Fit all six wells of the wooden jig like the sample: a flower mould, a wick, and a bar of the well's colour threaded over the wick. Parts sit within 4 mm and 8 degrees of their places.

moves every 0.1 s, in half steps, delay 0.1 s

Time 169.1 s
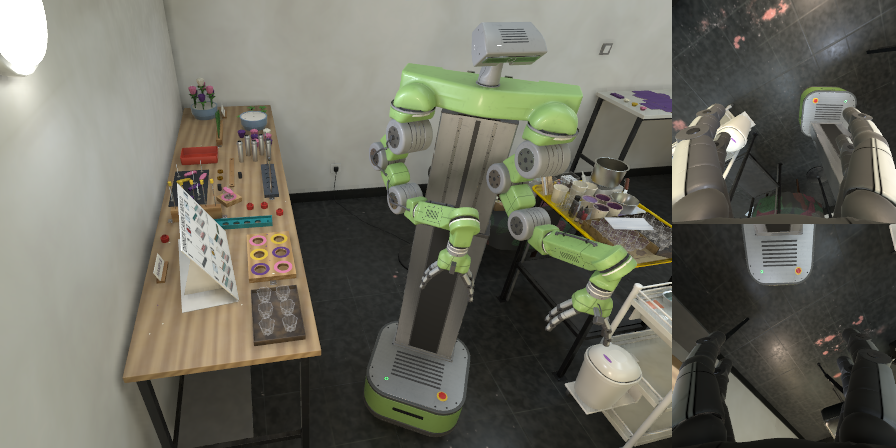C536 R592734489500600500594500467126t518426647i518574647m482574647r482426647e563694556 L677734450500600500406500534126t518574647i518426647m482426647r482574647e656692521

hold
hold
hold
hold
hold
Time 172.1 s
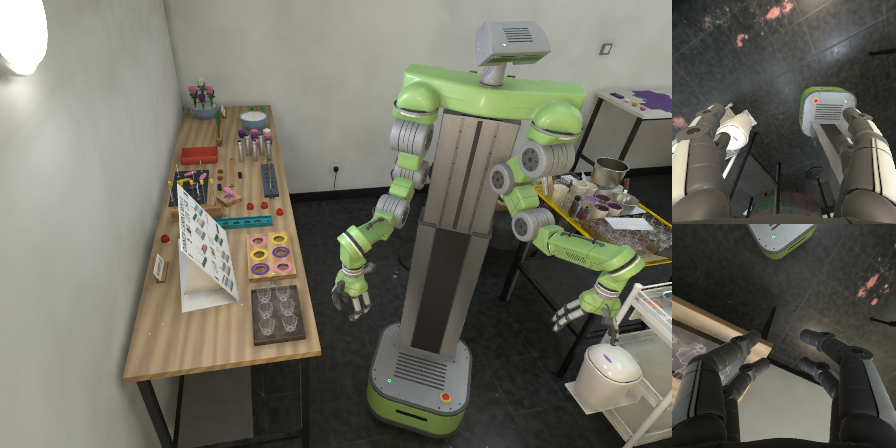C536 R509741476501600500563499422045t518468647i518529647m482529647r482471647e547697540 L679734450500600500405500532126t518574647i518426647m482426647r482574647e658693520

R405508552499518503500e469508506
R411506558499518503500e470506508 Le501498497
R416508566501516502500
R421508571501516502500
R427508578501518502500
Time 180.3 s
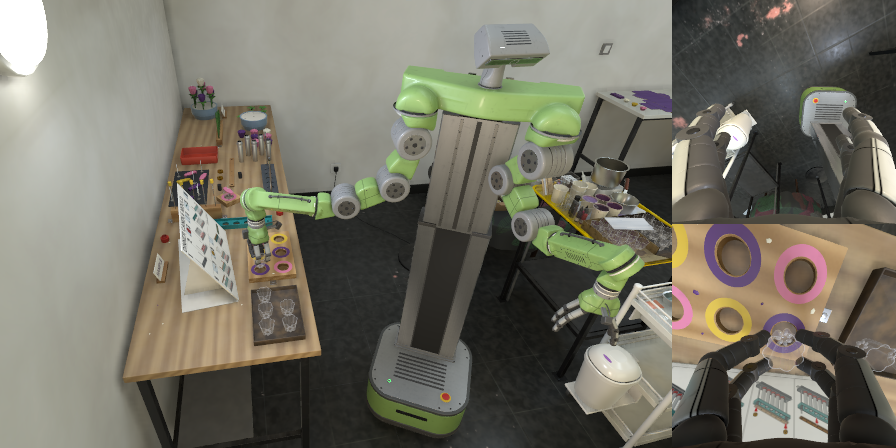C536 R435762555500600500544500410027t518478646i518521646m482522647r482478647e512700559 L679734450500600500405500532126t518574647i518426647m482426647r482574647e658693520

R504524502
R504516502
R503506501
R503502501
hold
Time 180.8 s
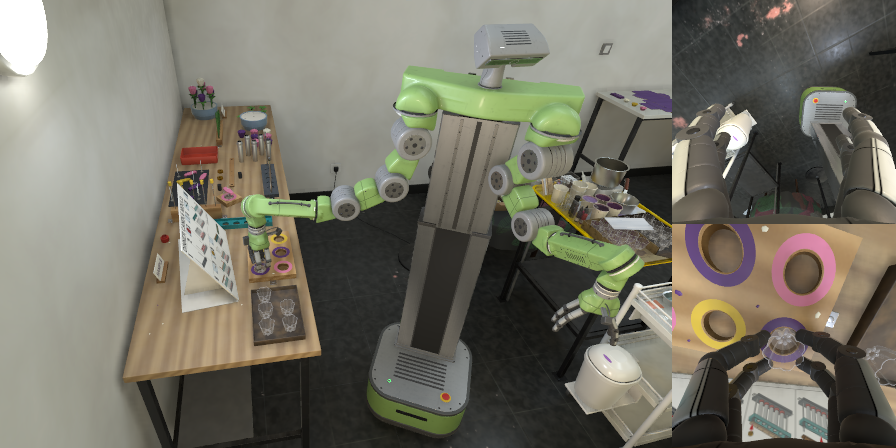C536 R435767555500600500544500410027t518478646i518521646m482522647r482478647e512701559 L679734450500600500405500532126t518574647i518426647m482426647r482574647e658693520

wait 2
Rt500501500i500499500m500498500r500502500
Rt500501500i500500501m500499500r500501500
Rt500499500i500501500m500501500r500499500
Rt500498500i500502500m500502500r500498500
Rt500497500i500503500m500503500r500497500
Rt500496500i500503500m500503500r500497500
Rt500493500i500508500m500508500r500493500
hold
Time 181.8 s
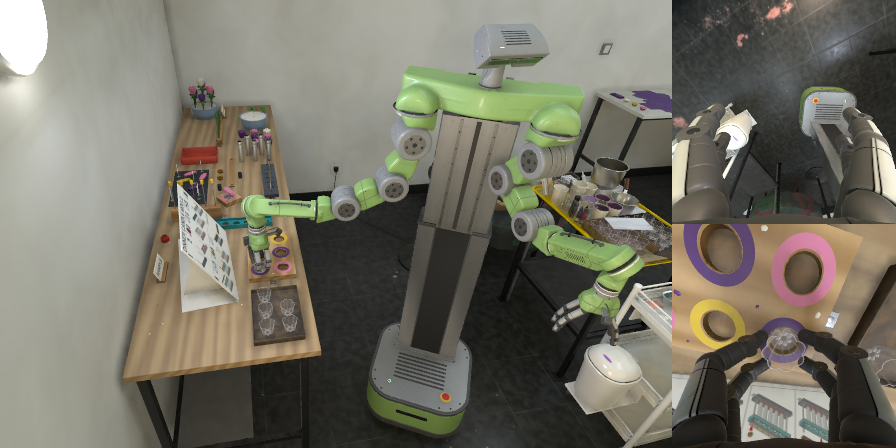C536 R435767555500600500544500410036t518473646i518525647m482526647r482474647e512701559 L679734450500600500405500532126t518574647i518426647m482426647r482574647e658693520

hold
hold
hold
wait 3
R503486501
R503472501
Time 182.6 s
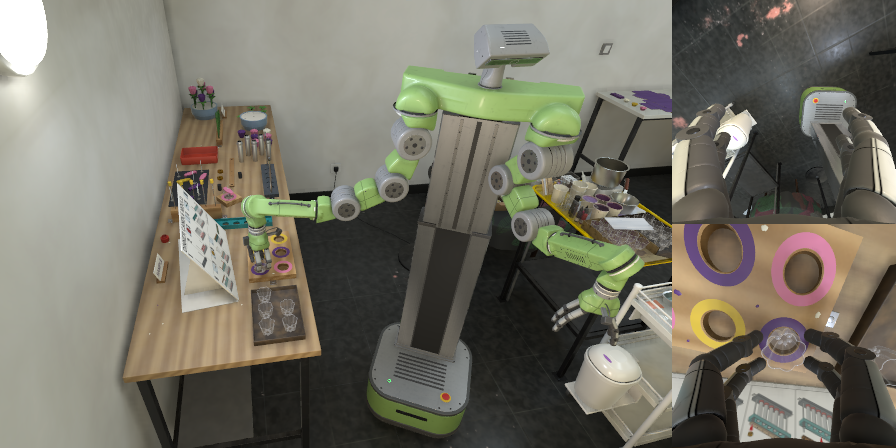C536 R435767555500600500544500410045t518470646i518531647m482531647r482470647e512701559 L679734450500600500405500532126t518574647i518426647m482426647r482574647e658693520

R504456495500496500500
R506450487500492500500
R509454476500486500500
R512466465500478500500
R513476454499472498500
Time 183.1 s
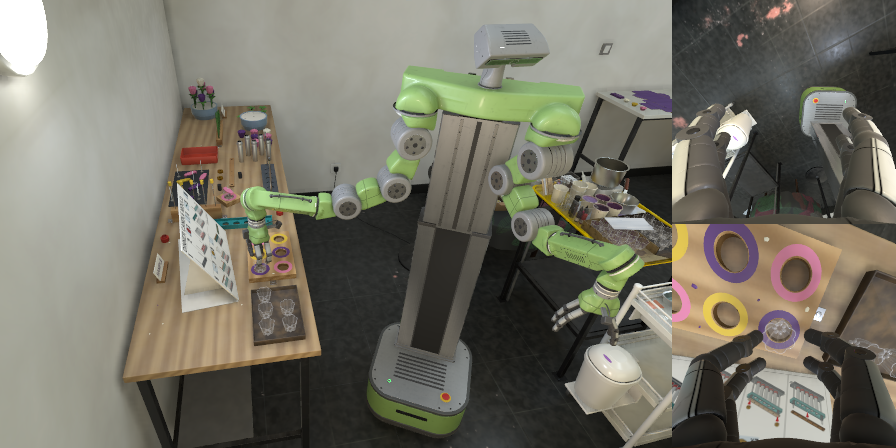C536 R436756551499600500551500414045t518470646i518531647m482531647r482470647e514699557 L679734450500600500405500532126t518574647i518426647m482426647r482574647e658693520

R512482449499470498500
R511488447500468500500
R513492446500468500500
R513496446500468500500
R511502447500468500500
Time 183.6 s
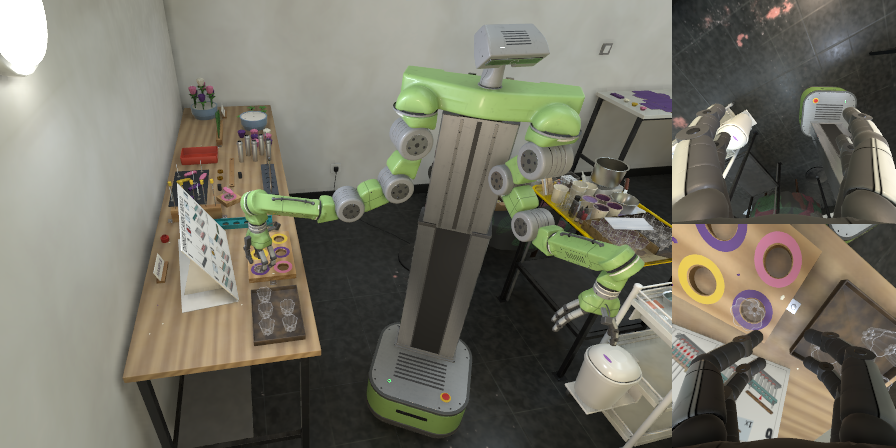C536 R439753536500600500574500432045t518470646i518531647m482531647r482470647e515698552 L679734450500600500405500532126t518574647i518426647m482426647r482574647e658693520

R512506452500470500500
R512508456500474500500
R509510460498478501500
R511512466497480499500
R510512473500482500500
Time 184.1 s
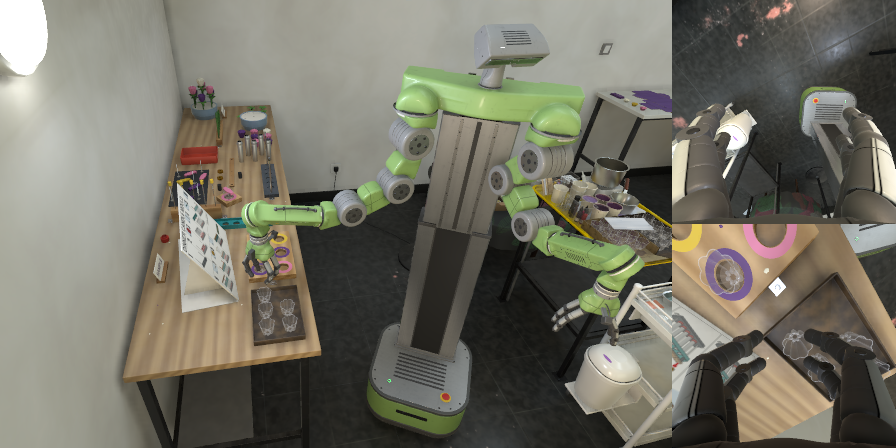C536 R442756524500600500588500453045t518470646i518531647m482531647r482470647e515699547 L679734450500600500405500532126t518574647i518426647m482426647r482574647e658693520

R509514479500486500500
R507514484500490500500
R506510490498494501500
R504506495498496501500
hold
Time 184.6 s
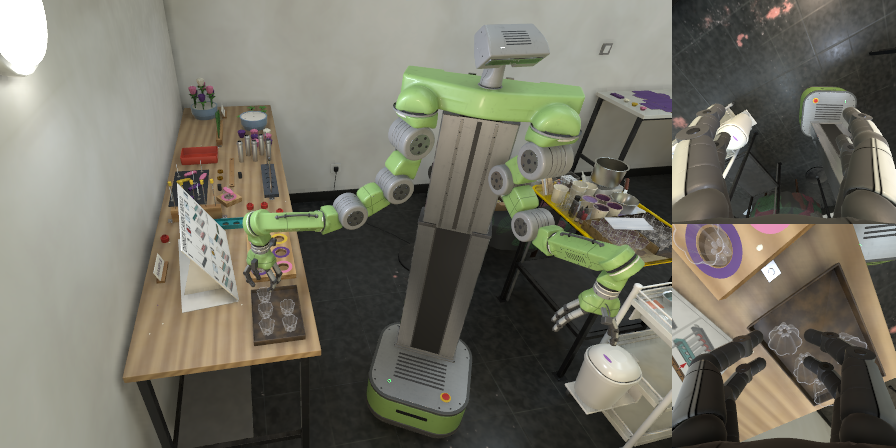C536 R443759519500600500593500462045t518470646i518531647m482531647r482470647e516701546 L679734450500600500405500532126t518574647i518426647m482426647r482574647e658693520

hold
hold
R502504499
R502512499
R502520499
R500524500
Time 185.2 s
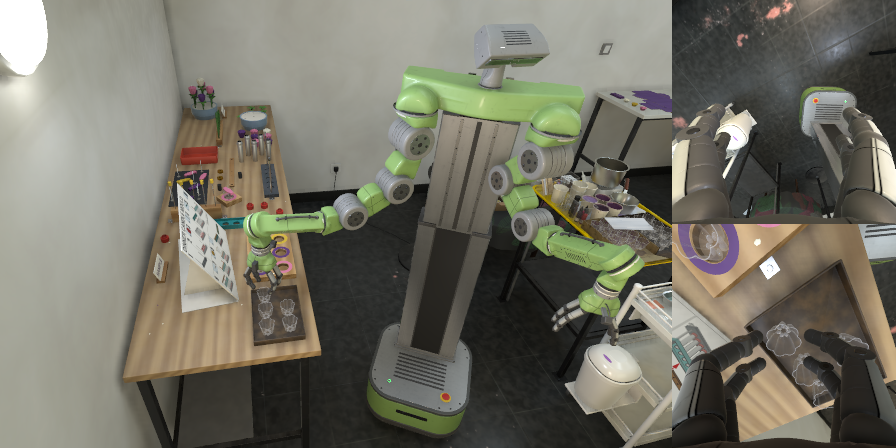C536 R443761519500600500593500463045t518470646i518531647m482531647r482470647e516701546 L679734450500600500405500532126t518574647i518426647m482426647r482574647e658693520

R501526502
R503522501
R503516501
R501510502
R501506502
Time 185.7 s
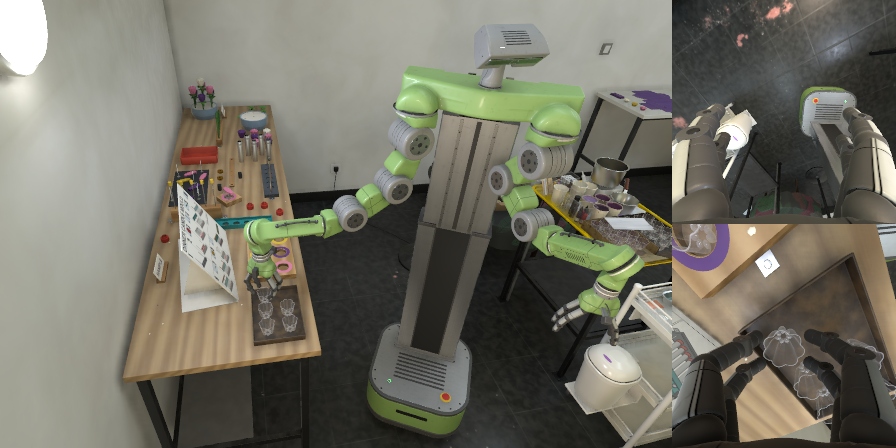C536 R443768518500600500593500463045t518470646i518531647m482531647r482470647e516703545 L679734450500600500405500532126t518574647i518426647m482426647r482574647e658693520

hold
R503498501
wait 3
Rt500504501i500494500m500494500r500505500
hold
Rt500505500m500494499r500506500
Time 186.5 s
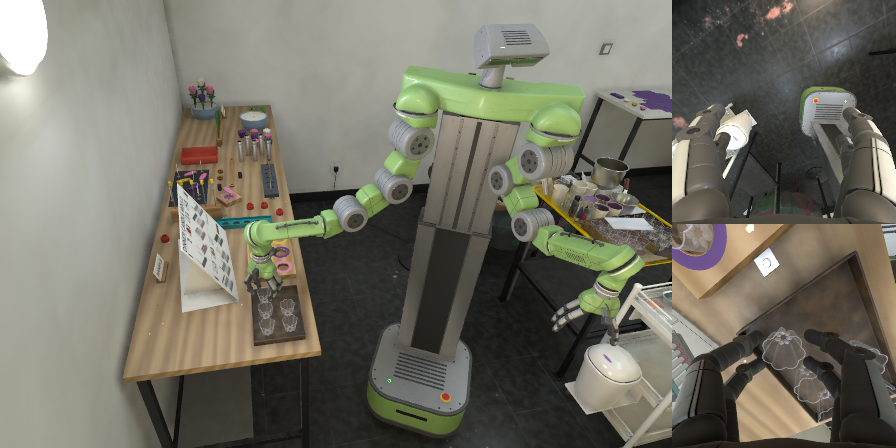C536 R443768518500600500593500463041t518471647i518528647m482529647r482471647e516703546 L679734450500600500405500532126t518574647i518426647m482426647r482574647e658693520

Rt500506500i500494500m500494500r500505500
Rt500506500i500494500m500494500r500505500
Rt500506500i500494500m500495500r500505500
Rt500501500i500499500m500497500r500501500
Rt500503498i500495498m500496498r500504498
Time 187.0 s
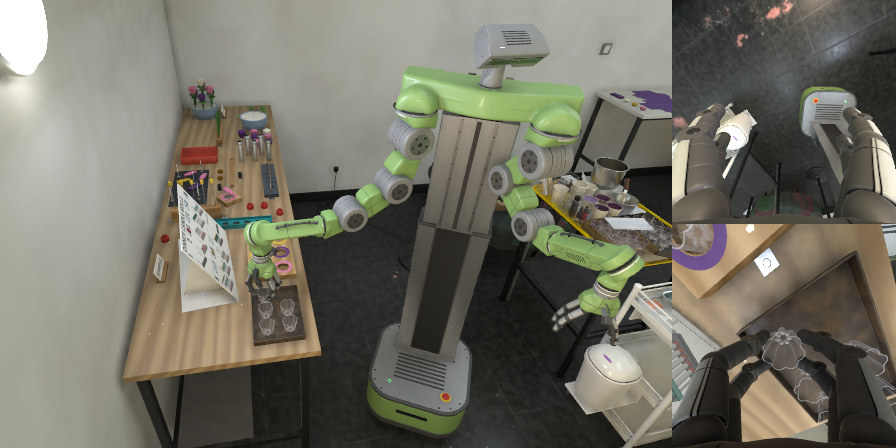C536 R443768518500600500593500463028t519478647i518522647m482523647r482477647e516703546 L679734450500600500405500532126t518574647i518426647m482426647r482574647e658693520

hold
Rt500503499
Ri500497499r500504499
hold
hold
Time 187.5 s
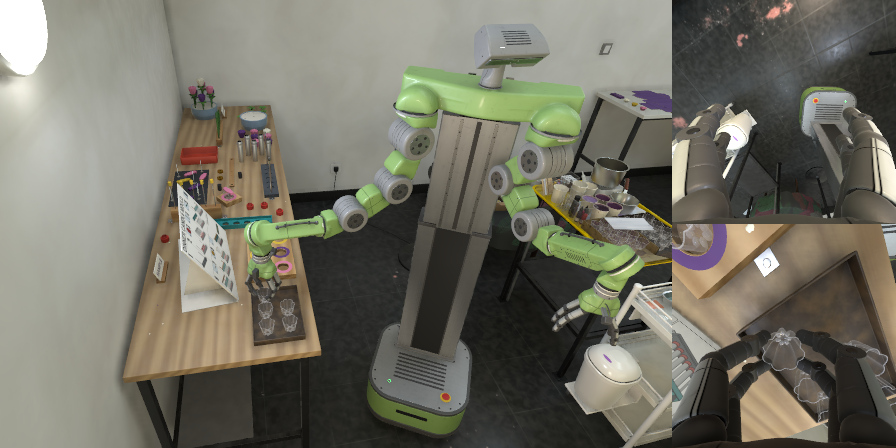C536 R443768518500600500593500463027t519478647i518521646m482522646r482478646e516703546 L679734450500600500405500532126t518574647i518426647m482426647r482574647e658693520

R501484502
R501468502
R503452501
R505440504
R507432512
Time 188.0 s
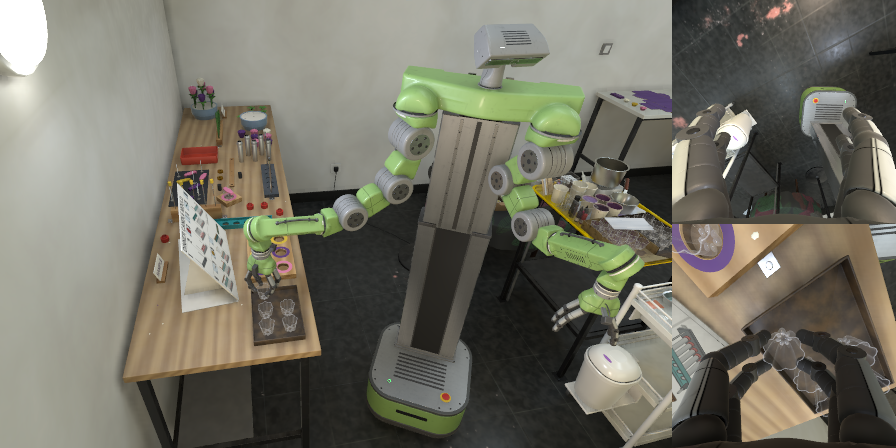C536 R443761519500600500593500463027t519479647i518521647m482522646r482478646e516701546 L679734450500600500405500532126t518574647i518426647m482426647r482574647e658693520

R509432525502504499500
R518446547502508499500
R525462568499510498500
R532476588499512498500
R534486600499514498500
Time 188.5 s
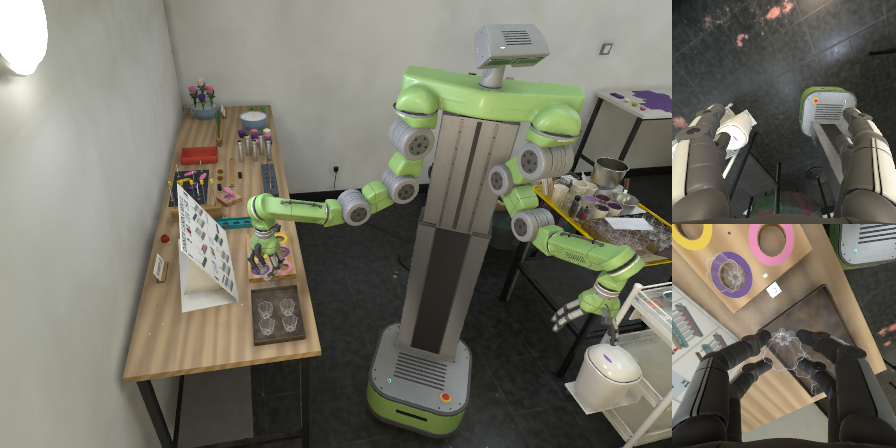C536 R447747530499600500590500457027t519479647i518521647m482522646r482478646e522699552 L679734450500600500405500532126t518574647i518426647m482426647r482574647e658693520

R537502601502514499500
R535514593502514499500
R527524579502514499500
R521532564500512500500
R515538542
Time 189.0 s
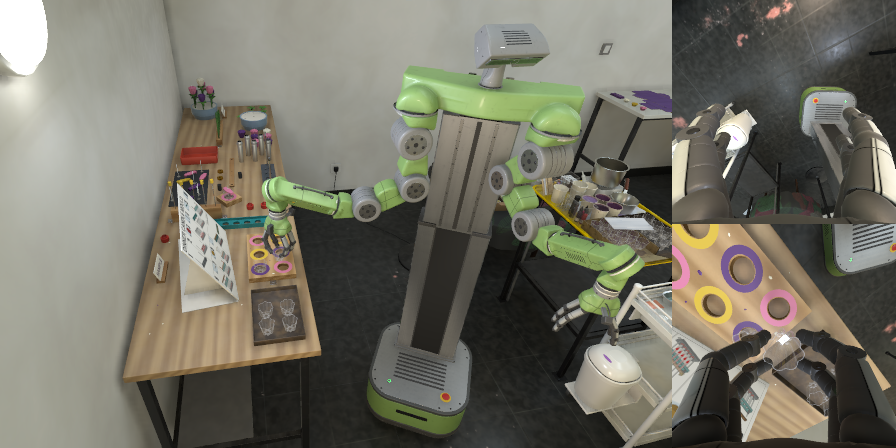C536 R455749554499600500584500446027t519479647i518521647m482522646r482478646e531703560 L679734450500600500405500532126t518574647i518426647m482426647r482574647e658693520

R508540523502504499500
R503534510
R502522503
R501510502
hold
